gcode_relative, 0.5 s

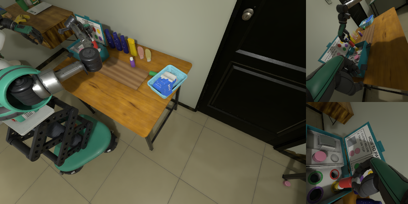R 622 25 904, 19 -13 -97, 75 66 5, 11, tips 14 34 123, 22 56 122, 6 64 126, -10 43 56, -22 42 51. L 415 349 922, 9 -14 -99, -49 86 -17, 22, tips 15 -29 125, 21 -65 125, 4 -65 126, -13 -66 122, -28 -68 109. Base. Camera 31 -874 1528, 42 30 -86, 47 -88 -7

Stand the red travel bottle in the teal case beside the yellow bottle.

T1 G91 G1 X13.8 Y31.7 Z-36.2 A0.4 B0.1 C2.7 S0.0
T1 M100 (thumb) 0.1 1.6 0.7
T1 M100 (index) 0.2 -0.9 1.0
T1 M100 (middle) -0.2 -1.7 -0.7
T2 G91 G1 X0.0 Y0.0 Z0.0 A0.0 B0.0 C0.0 S22.0
